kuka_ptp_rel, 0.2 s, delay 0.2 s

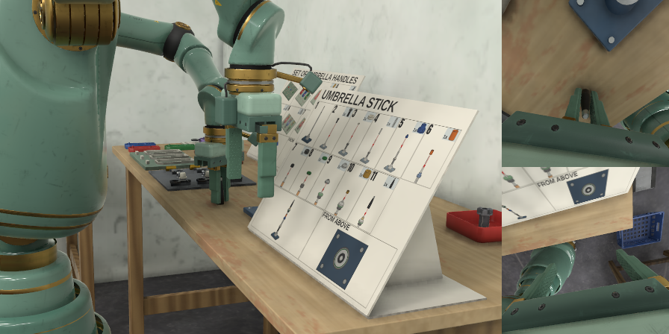R joints 13 130 -32 140 113 -49 46, 291 -407 161, 0 0 -100, 0 -100 0, 110. L joints 94 22 -113 109 -129 80 10, 408 65 17, 1 -1 -100, -86 -51 0, 16. Torso joints 253. Base. Camera -28 -1226 353, 36 91 -19, 93 -36 1

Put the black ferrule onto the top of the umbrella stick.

L: PTP_REL {A1 2.23, A2 0.61, A3 1.14, A4 1.86, A5 1.55, A6 1.75, A7 0.01}
L: GRIP(8.6)
